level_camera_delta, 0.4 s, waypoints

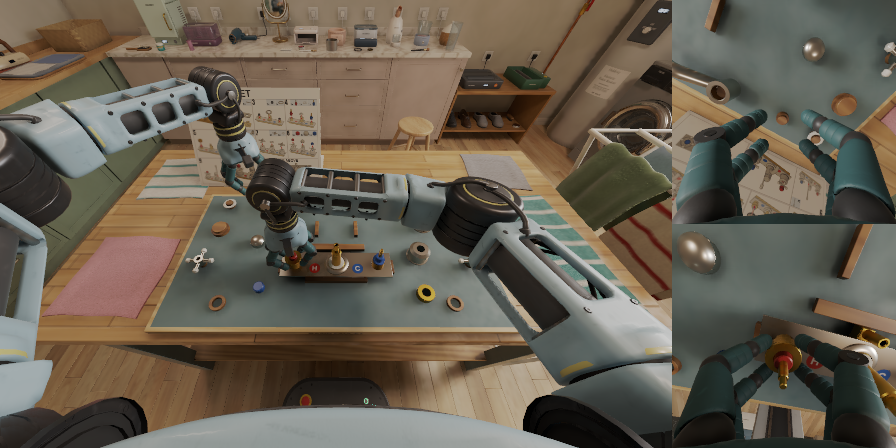R -100 461 269, 0 100 0, 97 0 26, 22, tips 19 -20 130, 19 19 130, -19 19 130, -19 -20 130. L -220 388 449, 0 100 0, -85 0 -53, 34, tips 19 25 131, 19 -25 131, -19 -25 131, -19 25 131. Base. Head 0 51. Camera 535, 0 78 63, 100 0 0

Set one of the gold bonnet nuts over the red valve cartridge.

R501488500500499500501t500500500i500500500m500501500r500500500 L500500499500500500499t500499500i500500500m500500500r500500500 B500500500
